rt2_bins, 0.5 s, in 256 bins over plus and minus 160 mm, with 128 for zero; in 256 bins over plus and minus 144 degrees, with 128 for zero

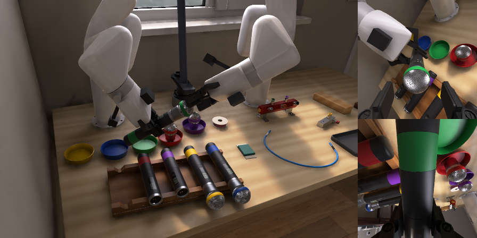R 348 -207 141, 1 58 -81, -96 24 16, 34. L 391 -95 225, -30 -75 -59, -56 64 -53, 72. Camera 1023 -362 585, -81 27 -52, 30 95 4

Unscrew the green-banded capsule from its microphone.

0 128 128 128 128 128 128 255 120 109 113 128 128 128 50
